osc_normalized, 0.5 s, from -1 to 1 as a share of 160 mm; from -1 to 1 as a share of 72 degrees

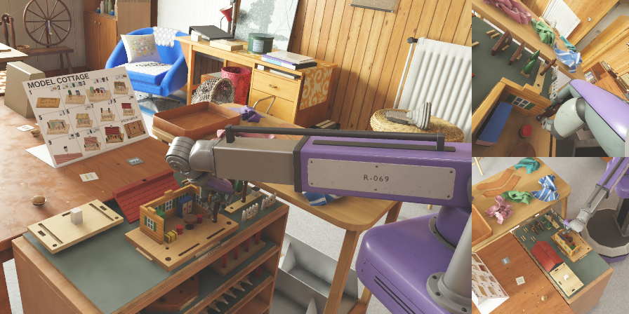R 553 305 71, -1 -3 -100, 16 -99 3, 12, tips 15 35 122, 23 61 122, 7 62 123, -7 29 65, -17 31 56. Base. Camera -299 714 692, 80 -42 -43, -42 -90 10

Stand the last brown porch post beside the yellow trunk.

[0.004, -0.001, 0.000, 0.000, 0.000, 0.000, 0.61, 0.000, 0.000, 0.000, 0.000, 0.000, 0.000, 0.000, -0.009, 0.000, -0.006, 0.006, 0.032, -0.002, -0.001, 0.053, 0.000, 0.000, 0.000]
